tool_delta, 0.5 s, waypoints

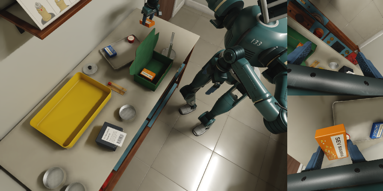R 64 851 1031, -17 99 4, -71 -9 -70, 55. L 348 760 501, -18 98 1, -3 0 -100, 110. Base. Camera 1071, 4 88 48, 100 -5 0

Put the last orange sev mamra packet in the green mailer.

R599480430497501492498 B500500500
